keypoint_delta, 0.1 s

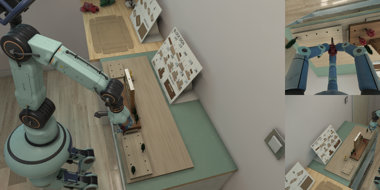R -73 860 568, 11 99 2, 43 -6 90, 17, tips 0 -16 145, 14 8 145, -14 9 146. Base. Camera 1033, 2 74 67, 100 -2 0

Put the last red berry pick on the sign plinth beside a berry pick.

R479499563504499515491501489t500520489i475486483m526484481
